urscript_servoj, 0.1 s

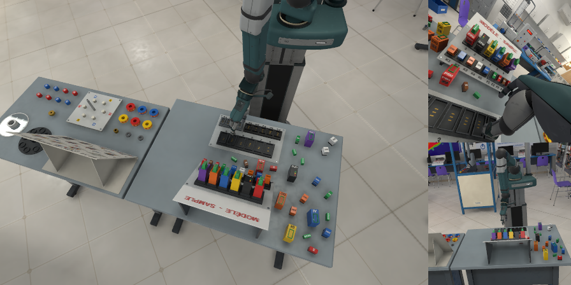R joints 31 53 135 -46 0, 407 -193 151, 1 -1 -100, 86 -52 1, 44, tips 15 6 125, 16 87 126, 6 43 75. Torso joints 857. Base. Camera 1026 -186 1044, -51 -10 -86, -11 99 -5
servoj([0.5447, 0.9272, 2.3574, -0.8016, -0.0022])
rq_move(138)
set_thumb([0.015, 0.006, 0.125])
set_index([0.016, 0.087, 0.126])
set_middle([0.006, 0.043, 0.075])
set_torso([0.857])
set_base([0.000, 0.000, 0.0000])

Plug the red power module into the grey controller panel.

servoj([0.4706, 0.9284, 2.3548, -0.8360, -0.0063])
rq_move(137)
set_base([0.000, 0.000, 0.0002])
